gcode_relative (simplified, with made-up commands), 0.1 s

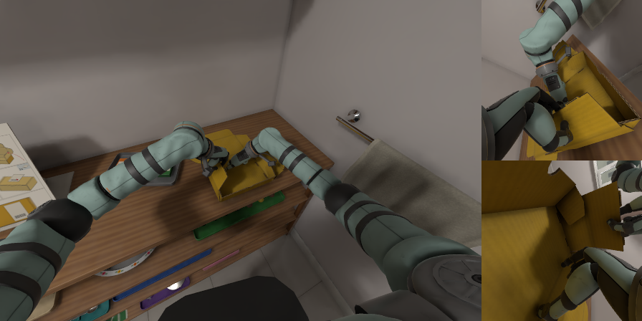R 571 -111 873, 42 12 -90, -23 97 2, 52, tips 13 -7 102, 13 80 106, 6 36 62. L 500 -41 963, 6 10 -99, -54 84 5, 0, tips 12 -26 90, 16 -40 92, 5 -38 52. Base. Head -13 43. Camera 108 -20 1421, 66 -17 -73, -23 -97 2

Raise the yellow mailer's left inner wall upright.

T1 G91 G1 X0.0 Y0.0 Z0.0 A0.0 B0.0 C0.0 S51.6
T2 G91 G1 X-1.9 Y10.0 Z0.8 A-0.9 B-0.7 C-0.1 S1.6
T2 M100 (thumb) -0.5 2.0 0.6
T2 M100 (index) -0.6 -2.7 1.6
